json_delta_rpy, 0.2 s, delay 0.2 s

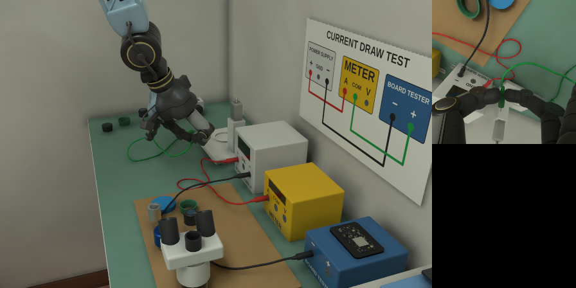R 716 -122 875, 42 -6 -91, -8 99 -10, 3, tips 0 -17 156, 30 125 157, 0 10 158, -30 126 155. Camera 102 -793 1321, 64 62 -45, 69 -72 -1

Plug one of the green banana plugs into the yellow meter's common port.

{"arm": {"position": {"x": -13.1, "y": -33.4, "z": 0.2}, "rotation": {"roll": 4.5, "pitch": 2.0, "yaw": -3.6}, "grip": 0.00}}
